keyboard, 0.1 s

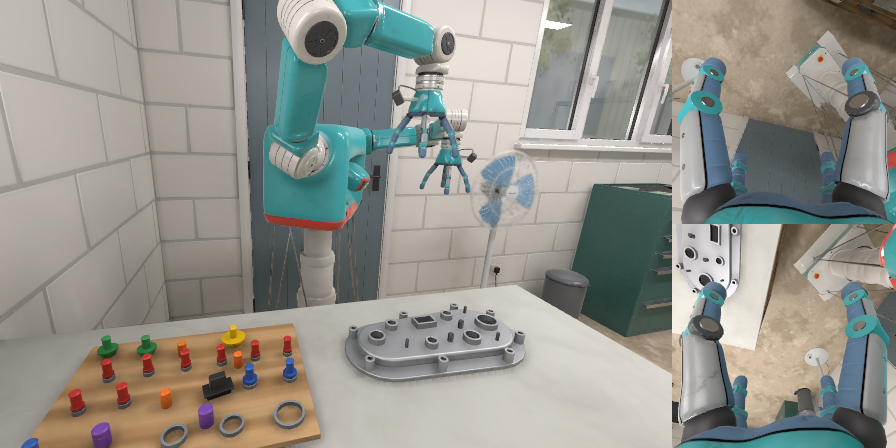R 198 32 750, 0 100 0, 23 0 97, 126, tips 0 -73 123, 72 0 123, 0 72 123, -72 0 123. L 368 162 1060, 0 100 0, -23 0 -97, 126, tips 0 73 123, 73 0 123, 0 -73 123, -73 0 123. Base. Camera 1253, 1 27 96, 100 -4 0

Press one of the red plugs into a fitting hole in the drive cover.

B 1 1 -0.8
